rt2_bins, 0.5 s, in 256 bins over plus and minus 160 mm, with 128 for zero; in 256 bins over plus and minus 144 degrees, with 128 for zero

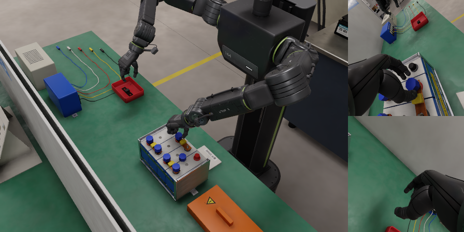R 467 -285 217, 0 0 -100, 100 1 0, 22, tips 12 15 105, 13 63 105, 5 36 62, -8 34 55, -18 33 50. L 462 48 159, 1 1 -100, -32 95 0, 32, tips 13 -17 104, 20 -62 105, 5 -61 105, -8 -34 54, -18 -33 49. Base. Camera 959 684 1055, -42 -57 -71, -80 60 0

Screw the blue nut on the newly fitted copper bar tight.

0 128 128 128 128 128 128 184 128 128 128 128 128 128 128 128 128 128 128 128 128 128 128 127 128 127 128 128 155 154 128 128 128 128 128 128 128 128 128 128 128 128 128 128 128 128 128 128
